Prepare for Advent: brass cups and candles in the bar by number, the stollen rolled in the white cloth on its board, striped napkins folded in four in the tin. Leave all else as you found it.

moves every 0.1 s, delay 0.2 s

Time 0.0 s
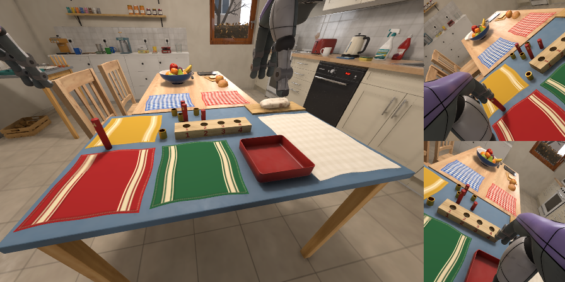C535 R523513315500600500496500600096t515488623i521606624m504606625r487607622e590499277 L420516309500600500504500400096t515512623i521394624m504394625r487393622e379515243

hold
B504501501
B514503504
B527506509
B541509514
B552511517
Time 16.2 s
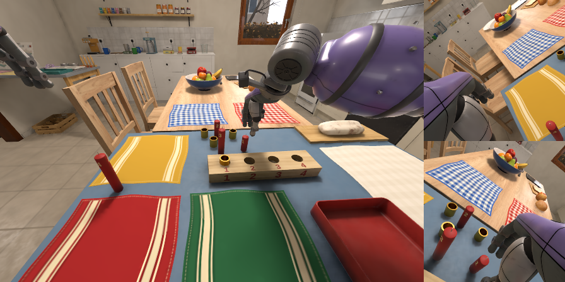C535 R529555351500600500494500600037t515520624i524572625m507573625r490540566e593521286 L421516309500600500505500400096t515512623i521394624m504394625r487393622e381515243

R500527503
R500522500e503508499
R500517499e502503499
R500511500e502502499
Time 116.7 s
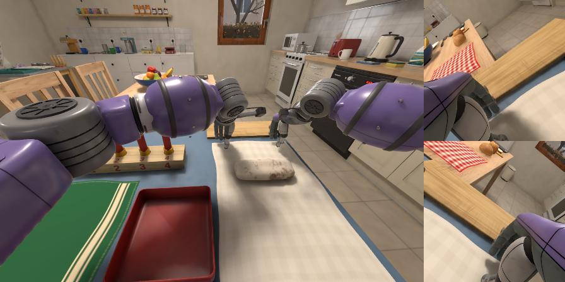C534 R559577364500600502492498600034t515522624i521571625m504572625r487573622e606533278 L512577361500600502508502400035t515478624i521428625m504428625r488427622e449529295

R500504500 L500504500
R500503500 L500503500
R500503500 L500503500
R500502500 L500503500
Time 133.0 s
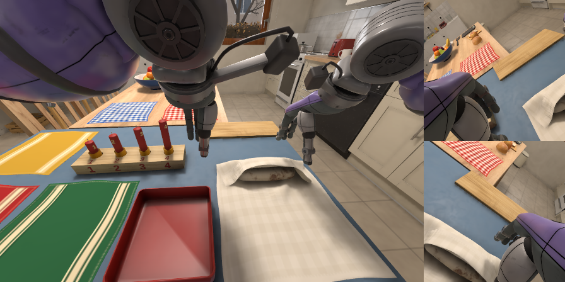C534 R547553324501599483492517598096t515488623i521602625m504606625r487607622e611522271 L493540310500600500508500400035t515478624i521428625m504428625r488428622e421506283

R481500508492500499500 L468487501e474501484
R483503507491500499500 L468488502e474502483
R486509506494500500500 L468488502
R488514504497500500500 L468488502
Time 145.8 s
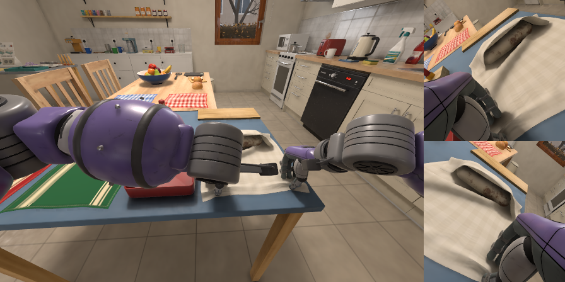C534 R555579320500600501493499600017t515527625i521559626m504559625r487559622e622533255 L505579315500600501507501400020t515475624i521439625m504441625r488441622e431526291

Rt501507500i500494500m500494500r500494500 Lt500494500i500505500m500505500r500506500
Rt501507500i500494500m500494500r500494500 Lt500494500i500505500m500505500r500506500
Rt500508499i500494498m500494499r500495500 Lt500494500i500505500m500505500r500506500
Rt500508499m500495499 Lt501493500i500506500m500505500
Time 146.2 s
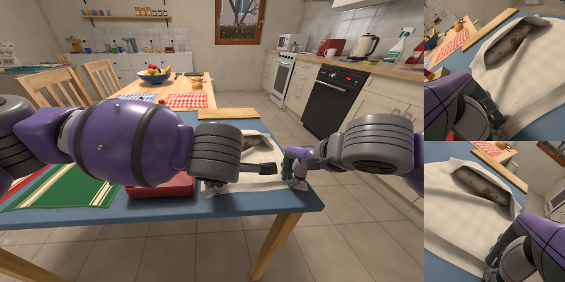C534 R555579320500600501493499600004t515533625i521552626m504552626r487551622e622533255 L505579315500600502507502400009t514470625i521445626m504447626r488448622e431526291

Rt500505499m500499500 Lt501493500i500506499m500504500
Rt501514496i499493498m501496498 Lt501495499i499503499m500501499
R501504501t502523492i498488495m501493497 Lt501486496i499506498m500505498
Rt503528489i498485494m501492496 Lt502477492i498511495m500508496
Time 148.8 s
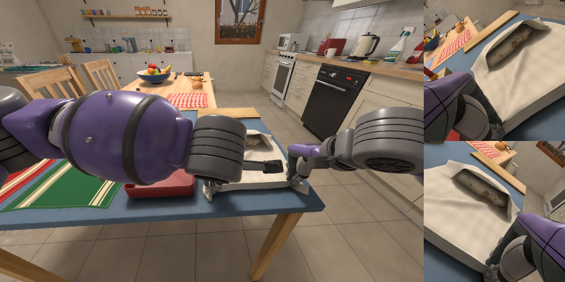C534 R555574317500600501493499600000t513536625i519549625m505548626r487547622e622531253 L505574312500600502507502400000t514465625i517450625m503453625r488453622e431522291

R501499497 L500500498
L499500499
hold
hold
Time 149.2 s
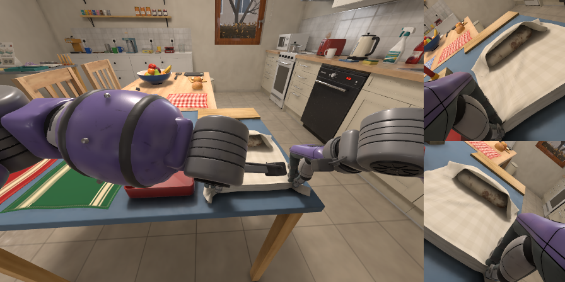C535 R553576315500600501493499600000t513536625i519549625m505548626r487547622e621532252 L503576311500600502506502400000t514465625i517450625m503453625r488453622e429524291

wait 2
R500496501 L499496501
R500491502 L499491502
R500486504 L499486503
R501484505 L499483504
R500480507 L499480506
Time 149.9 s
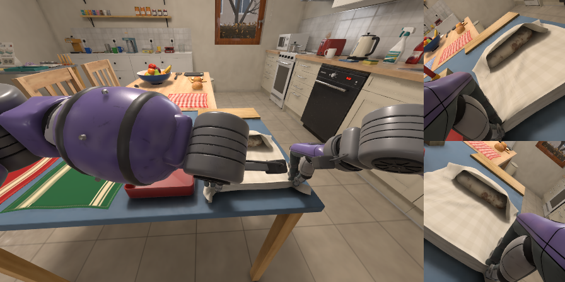C535 R553573316500600501493499600000t513536625i519549625m505548626r487547622e620532253 L503573312500600502506502400000t514465625i517450625m503453625r488453622e429523291

R500477509 L499477508
R500476511e495489509 L498476511
R500477512 L498477512
R500477513 L498477514
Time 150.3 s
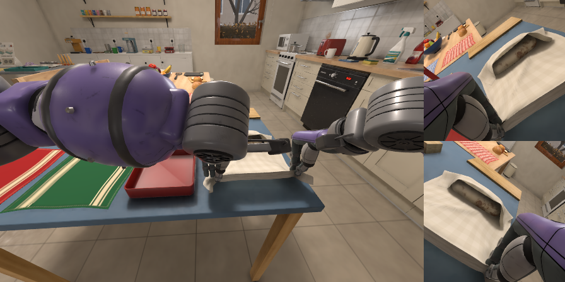C535 R553565319500600501493499600000t513536625i519549625m505548626r487547622e619529256 L503565314500600502507502400000t514465625i517450625m503453625r488453622e429519290

R500479514 L499478514
R499479516 L499478516
R499480516 L498479516
R499480517 L498480517
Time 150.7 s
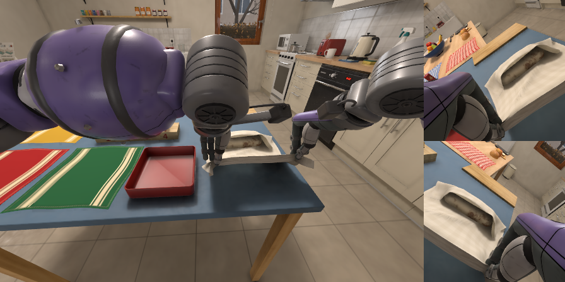C535 R553556324500600501493499600000t513536625i519549625m505548626r487547622e616526261 L503556320500600502507502400000t514465625i517450625m503453625r488453622e429515290

R500481517501500500500 L498481518501500500500e502488497
R500482519 L498481519502500500500
R500483519502500500500 L498482519502500500500
R499484520503500500500 L498484521502500500500
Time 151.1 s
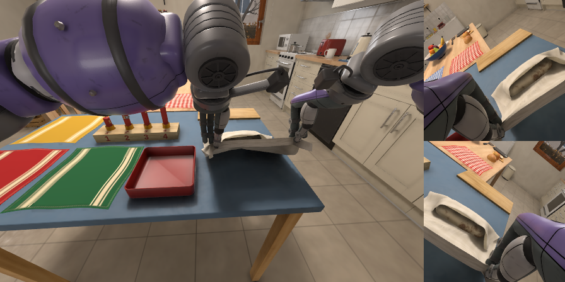C535 R552548331500600501493499600000t513536625i519549625m505548626r487547622e613523266 L502548327500600502507502400000t514465625i517450625m503453625r488453622e430511289

R499486521503500500500 L498485522503500500500
R499488523503500500500 L498487523503500500500
R499489524503500500500 L498488523503500500500
R499490524503500500500e491494510 L498490524
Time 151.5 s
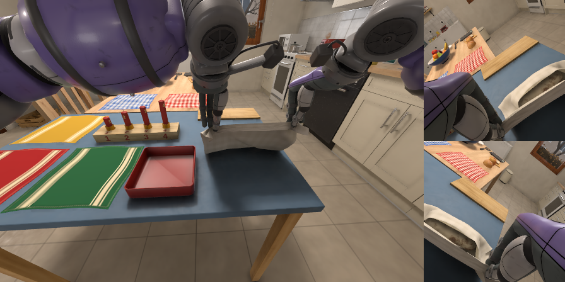C535 R551542339500600504493496600000t513536625i519549625m505548626r487547622e609521270 L502542335500600505506505400000t514465625i517450625m503453625r488453622e431509289

R500491524e490494511 L498490525503500500500
R500493525503501500500e490496511 L497492526503500501500
R499496525503500500500e490499512 L497495525503500501500
R499497526503500500500e490499510 L497496526503500500500
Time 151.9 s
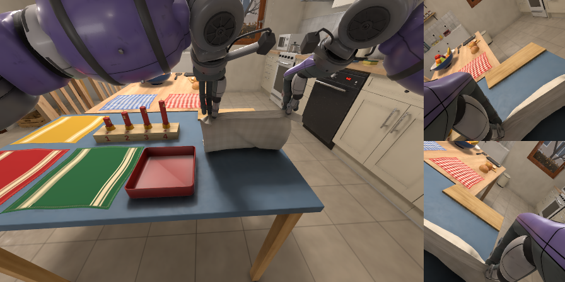C535 R551538349500600507493493600000t513536625i519549625m505548626r487547622e605520275 L501538345500600508506508401000t514465625i517450625m503453625r488453622e434509289

R499498526503500500500e490498510 L497497526503500500500
R499500526504500500500 L497499526504500500500
R500502525504500500500 L498502525504500500500
R500504525504500500500 L497504526504500500500e507501502
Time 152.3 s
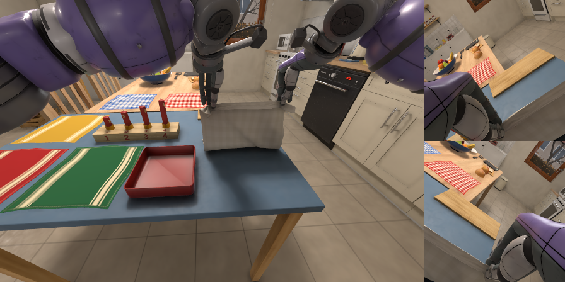C534 R552535360499599511493489599000t513536625i519549625m505548626r487547622e602517279 L502535355499599511507511401000t514465625i517450625m503453625r488453622e439508290

R499506525504500500500 L497505526504500501500e508502502
R499508525504500500500 L497506525505500501500
R499510525504500500500 L497509525505500500500
R500510524505501500500 L498510524505500500500
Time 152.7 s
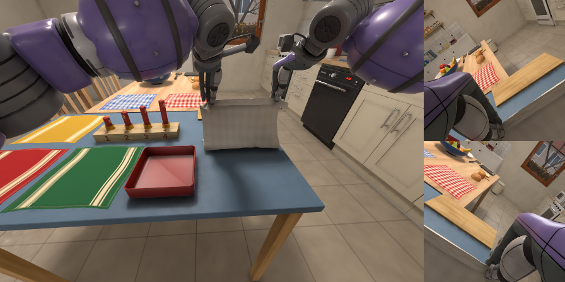C535 R549538370499599515493484599000t513536625i519549625m505548626r487547622e596520283 L500538365499599516506516402000t514465625i517450625m503453625r488453622e441511291

R500513523505501500500 L497511523504499500500
R500515522505500500500 L497514522504499500500
R499517520504500500500 L497516521504500500500
R500519519504500500500 L497518520505500501500
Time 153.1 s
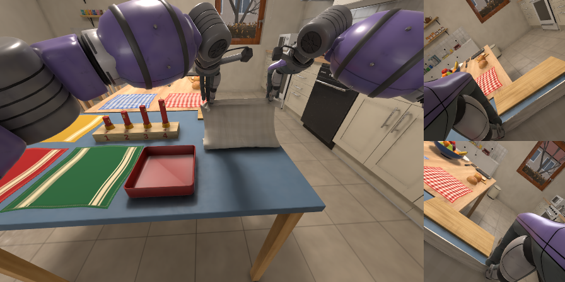C534 R551540379499598521494479598000t513536625i519548625m505548625r487547622e594521286 L501540374499598522507522403000t514465625i517450625m503453625r488453622e446513292

R500520518504500500500 L498519519504500501500
R500522515 L498521516
R500524513 L498523513e505509501
R500526509 L497525510
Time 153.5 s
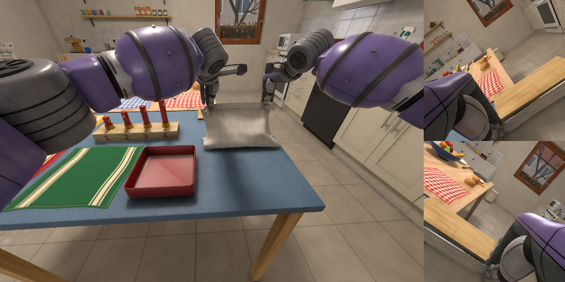C534 R550547387498597526493474596000t513536625i519548625m505548625r487547622e591525289 L501548382498596526506526404000t514465625i517450625m503453625r488453622e449518293

R501526506 L498525507
R501528502 L499527503501500500500
R501527500 L499526501
R501527498 L499526498
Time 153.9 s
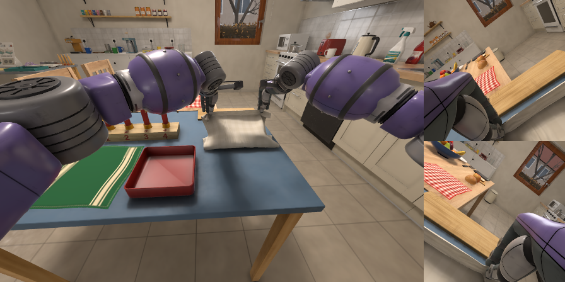C534 R550558390498596526493474596000t513536625i519548625m505548625r487547622e590530290 L500558385498596527506527404000t514465625i517450625m503453625r488453622e450523294

R501527497 L499526497
R501524496 L499524496
R501522495 L499522495
R501519495 L499519496
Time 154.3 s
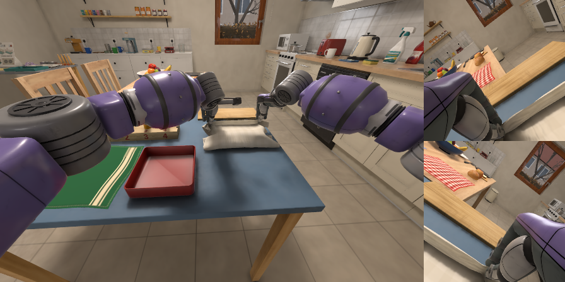C534 R550568389499596526493474596000t513536625i519548625m505548625r487547622e592534289 L500568385498596527506527404000t514465625i517450625m503453625r488453622e448529295

R501516496 L499515497
R501510498 L499509499e499501500
R501506499 L499505500
L499502500
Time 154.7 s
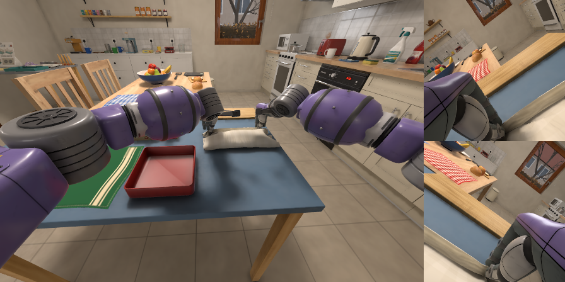C534 R550575388498596526493473596000t513536625i519548625m505548625r487547622e593537288 L500575383498596527506527404000t514465625i517450625m503453625r488453622e447532294

hold
hold
hold
Rt504523491i500488495m500496497r500502500 Lt503477491i503513495m501504497r500499500
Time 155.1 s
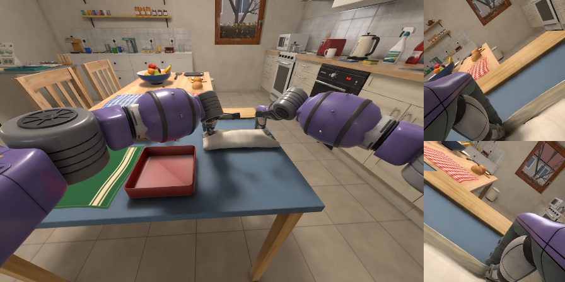C534 R550576388498596526493473596000t513536625i519548625m505548625r487547622e593537288 L500576383498596528506528404000t514465625i517450625m503453625r488453622e446532294

Rt503510496i502503501m499506499r499510501 Lt502490496i503501499m501493499r499490501
Rt502494499i502515501m499514500r500515500 Lt500505499i502486501m500483501r500485500
Rt502488499i501519501m500517500r500516500 Lt498512500i500482500m500480501r500484500
Rt501485500i500518499m500514500r501510499 Lt499515501i499482500m500484500r501490499
Rt500491500i500510499m500509500r500509499 Lt499509500i500491499r500491500
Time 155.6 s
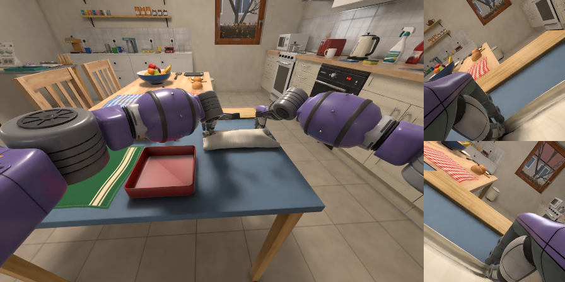C534 R550576388499596526494474596005t515536624i521556626m504557625r487559622e593537287 L500576383498596527506528404006t516464624i521443626m504442625r487441622e446532294

Lt500503500
Rt500500501
hold
hold
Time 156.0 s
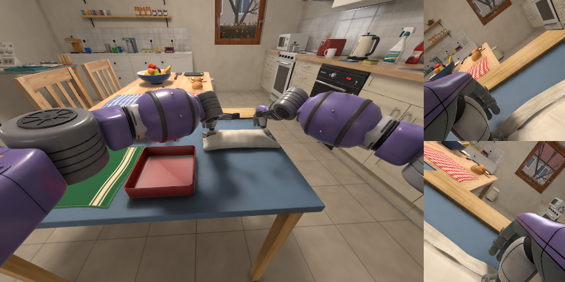C534 R550576388499596526494474596030t515524624i521569625m504569625r487569621e593537287 L500576383498596527506528404030t515476624i521431625m504430625r487431622e446532294

hold
hold
R500495500t500495499i500505500m500505500r500505500 L500493500
R500490500t500489499i500511500m500511500r500511500 L500486500
R500482500t500484500i500515500m500516500r500514501 L500476500
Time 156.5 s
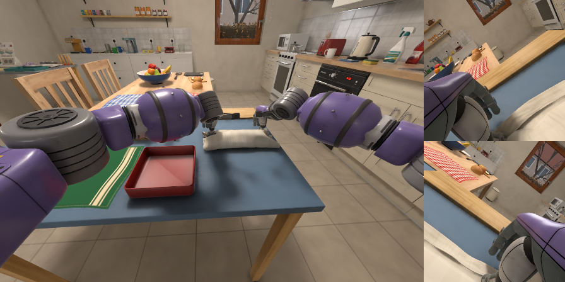C534 R550576388499596526493474596032t515523625i521571625m504570625r487571621e593537288 L500576383498596527506527404030t515476624i521431625m504430625r487430622e446531294

R500478500t500482500i500517500m500517500r500516501 L500470500
R500471500t500482500i500517500m500517500r500516500 L500462499
R500467500t501485500i500517500m500517500r501515499 L499457497e499477498
R500465497t500485499i500512500m500516500r501514499 L498456489498500500500e496473497
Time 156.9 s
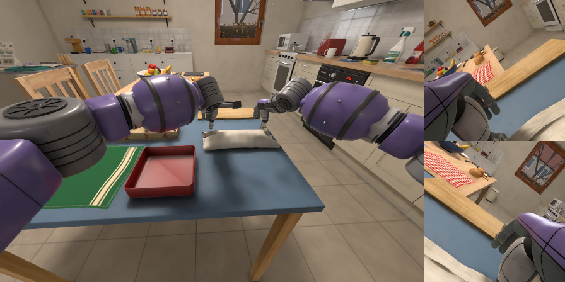C534 R550567388498596526493474596073t515503624i521591625m504591625r487591622e593533288 L500564383498596527506528404030t515476624i521431625m504430625r487430622e446526294

R499466493 L496460479495500500500
R497469486499500500500i500504499r500506500 L494467469493500499500
R496474479498500500500r500504500 L493473464491500499500
R494483472496500500500t500499500 L492477461490500500500
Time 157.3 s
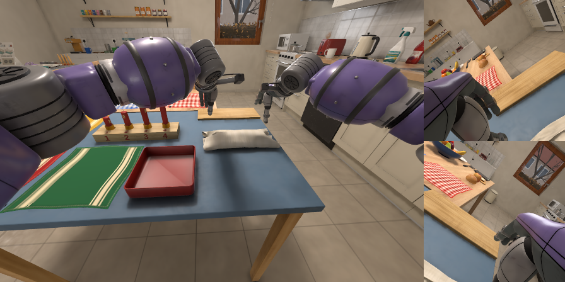C534 R549553385498597526493474596096t515489623i521603625m504606625r488605621e594527287 L499548375499597522507522403030t515476624i521431625m504430625r487430622e442516292

R494491469495500500500 L492479460490500500500
R493497466494500500500 L490479459491500500500e481481490
R493498465495500500500 L488479459491500499500
R493498466495500500500e511493490 L485481461491500499500
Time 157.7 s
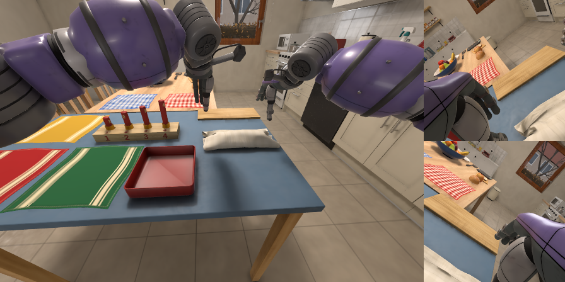C534 R547548372499598520493480598096t515488623i521606624m504606625r488607621e598525284 L495538358499599510507510401030t515476624i521431625m504430625r487430622e434510289

R493499467495500500500 L482483462492500500500
R493499466495500499500 L476484463
R493499466495500499500 L472487465
R492499465495500500500 L467489466
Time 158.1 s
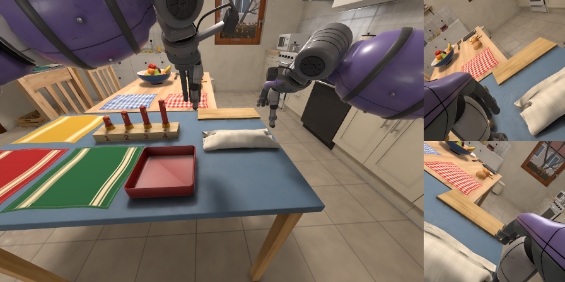C534 R544548358499599515494485599096t515488623i521606624m504606625r488607621e603523280 L488531342500600501506501400030t515476624i521431625m504430625r487430622e425505284

R493499465495500500500 L466490468
R493499466495500500500 L466491469e467498477
R493499466495500500500 L465491469
R493499468495500500500 L467491470
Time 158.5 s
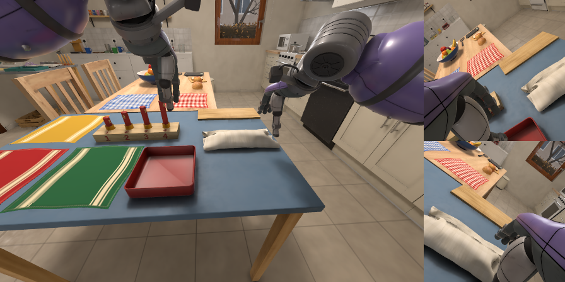C534 R542548343499600508494492599096t515488623i521606624m504606625r488607621e606522277 L475527329500600501507501400030t515476624i521431625m504430625r487430622e411505276

R494498471495499499500 L471491473499500500500
R495499475496499499500e501493497 L475493478
R496499480497500500500e503495496 L479495482
R497500486e502495497 L485496487
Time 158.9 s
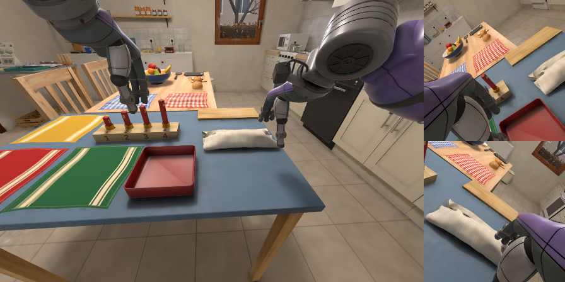C534 R539547331500600503493498600096t515488623i521606624m504606625r488607621e607520275 L462523317500600501507501400030t515476624i521431625m504430625r487430622e400505266

R498500490498500500500e502498498 L490497491
R499500495 L495499496
hold
L500500500
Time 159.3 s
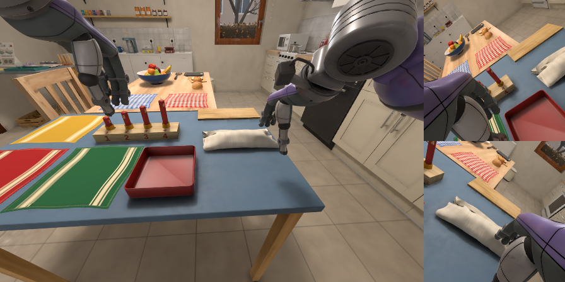C534 R538547326500600500493500600096t515488623i521606624m504606625r488607621e608519274 L458522313500600500507500400030t515476624i521431625m504430625r487430622e396506262

hold
B501500500
B509502500
B522505501
B537508502
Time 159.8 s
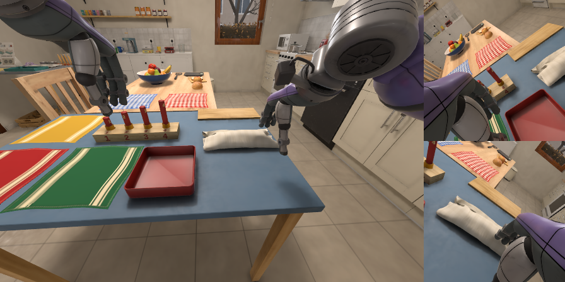C534 R538547327500600500493500600096t515488623i521606624m504606625r488607621e608519275 L458522313500600500507500400030t515476624i521431625m504430625r487430622e396506263

B550511502
B558512502
B560513502
B558512503
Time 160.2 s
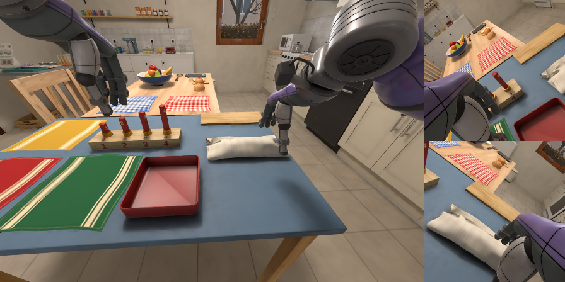C535 R534548332500600500493500600096t515488623i521606624m504606625r488607621e604520280 L454523319500600500507500400030t515476624i521431625m504430625r487430622e392507268

B550511502
B538508502
B522505501
hold
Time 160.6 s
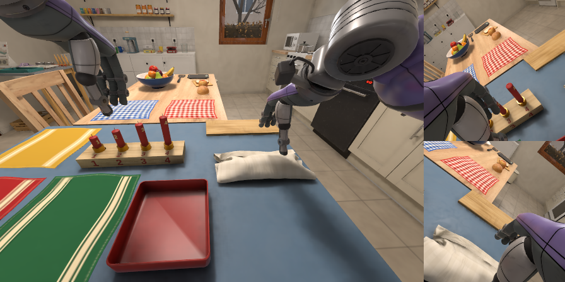C535 R532548330500600500494500600096t515488623i521606624m504606625r488607621e601520277 L451523318500600500505500400030t515476624i521431625m504430625r487430622e389507267

hold
hold
hold
hold
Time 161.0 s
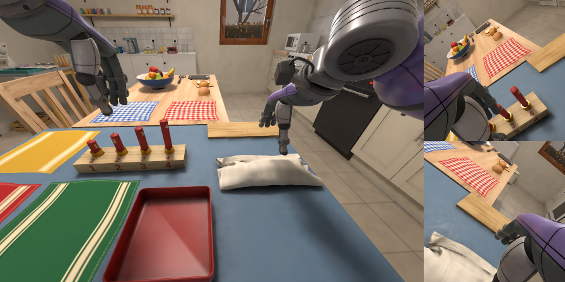C534 R537548327500600500492500600096t515488623i521606624m504606625r488607621e607520276 L457523313500600500508500400030t515476624i521431625m504430625r487430622e396507262

hold
hold
R500512499t500502501i500497501r500497500
R500524499t500507502i500494502m500498500
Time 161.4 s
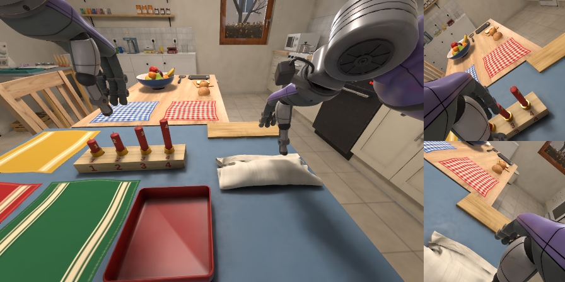C535 R538549327500600500494500600096t515488623i521606624m504606625r488607621e607521275 L457524315500600500506500400030t515476624i521431625m504430625r487430622e395508265

R501531498t500502501i500498501
R501528498500499500500t500503501i500498501
R501526497t500498500i500501500m500498500
R501524497
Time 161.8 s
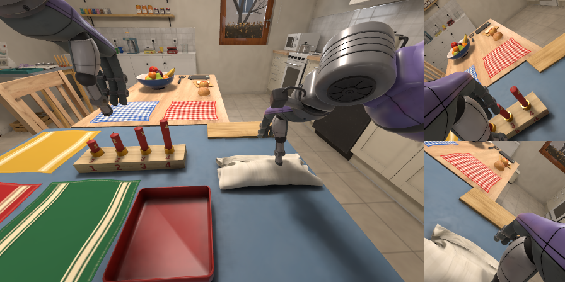C534 R537558327500600500492500600096t515492624i521602625m504605625r488604621e609525275 L457523314500600500508500400030t515476624i521431625m504430625r487430622e395507262

R501522497500499500500
R501521497
R501520497
R500517498
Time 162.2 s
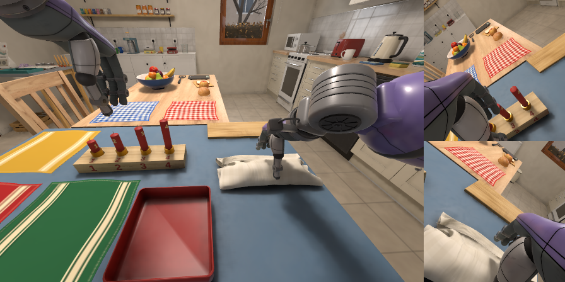C534 R538568325501600500490500600096t515491624i521602626m504603625r488604621e610529274 L457523314500600500508500400030t515476624i521431625m504430625r487430622e395507262

R500515499
R500513499
R500511500
R500509500
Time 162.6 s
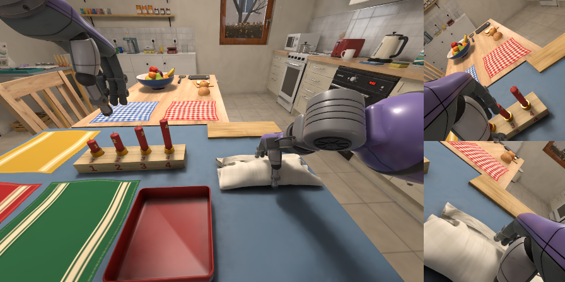C534 R538574325501600500490500600096t515491624i521602626m504603625r488604621e611532273 L457523314500600500508500400030t515476624i521431625m504430625r487430622e395507262

R500507500
R500505500
hold
hold
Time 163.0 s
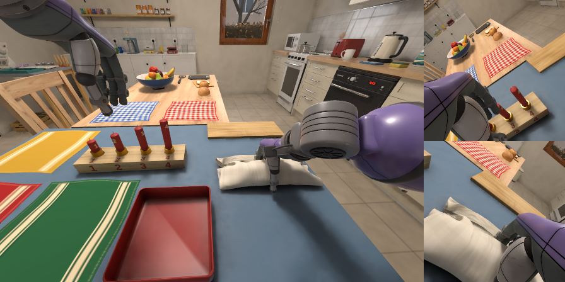C534 R538577325500600500490500600096t515491624i521602626m504603625r488604621e611533273 L457523314500600500508500400030t515476624i521431625m504430625r487430622e395507262

hold
Rt500508501i500498500m500495500r500494500
Ri500498500
Rm500495500r500495500
Rt500504500m500495500r500494500
Rt500504500m500495500
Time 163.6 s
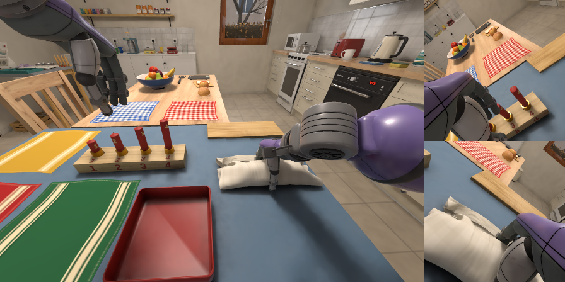C534 R538577325500600500490500600085t515498625i521596627m504599625r488599621e611533273 L457523314500600500508500400030t515476624i521431625m504430625r487430622e395507262

Rt500504500i500505498m500495500r499495500
Rt500504500i500508498m500495500r499494500
Rt500505500m500495500
Rm500495500r500494500
